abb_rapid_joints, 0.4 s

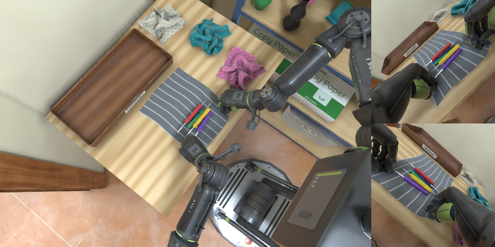R joints 92 53 -119 130 -150 58 -87, 419 -155 13, 2 9 -100, 99 14 3, 0, tips 15 54 119, 24 53 124, 4 53 123, -12 52 122, -27 54 109. L joints 49 31 -68 121 26 -84 63, 425 31 14, 1 -8 -100, -97 26 -3, 0, tips 15 -45 123, 21 -55 125, 4 -52 124, -13 -50 122, -28 -51 110. Torso joints 381. Base. Camera 375 176 933, 14 -21 -97, -81 -59 1
T_ROB_R: MoveAbsJ [92.2,53.4,-119.0,129.6,-149.7,57.7,-87.1], vmax, fine, tool0;
T_ROB_R: g_MoveTo 0.0;
T_ROB_R: Set_thumb [14.9,53.5,118.6];
T_ROB_R: Set_index [24.2,52.6,123.9];
T_ROB_R: Set_middle [3.7,53.2,122.9];
T_ROB_R: Set_ring [-12.2,52.3,121.5];
T_ROB_R: Set_little [-27.4,54.3,109.4];
T_ROB_L: MoveAbsJ [48.8,31.0,-68.3,121.4,26.1,-83.6,63.0], vmax, fine, tool0;
T_ROB_L: g_MoveTo 0.0;
T_ROB_L: Set_thumb [14.7,-44.7,123.0];
T_ROB_L: Set_index [20.9,-54.9,125.4];
T_ROB_L: Set_middle [4.1,-52.4,124.2];
T_ROB_L: Set_ring [-12.7,-49.5,121.8];
T_ROB_L: Set_little [-28.0,-51.0,109.8];
Set_torso [380.5];
Set_base [0.0,0.0,0.0];

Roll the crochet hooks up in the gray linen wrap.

T_ROB_R: Set_thumb [15.1,43.5,124.6];
T_ROB_R: Set_index [21.3,51.3,125.8];
T_ROB_R: Set_middle [4.1,52.0,125.3];
T_ROB_R: Set_ring [-12.3,47.6,121.6];
T_ROB_R: Set_little [-27.6,49.4,109.5];
T_ROB_L: MoveAbsJ [48.6,30.9,-68.5,121.2,26.1,-83.5,63.0], vmax, fine, tool0;
T_ROB_L: Set_thumb [14.7,-46.9,124.7];
T_ROB_L: Set_index [21.3,-47.2,124.2];
T_ROB_L: Set_middle [4.1,-47.1,124.8];
T_ROB_L: Set_ring [-12.6,-48.0,121.6];
T_ROB_L: Set_little [-27.5,-49.1,109.5];
Set_base [0.0,-0.2,0.0];
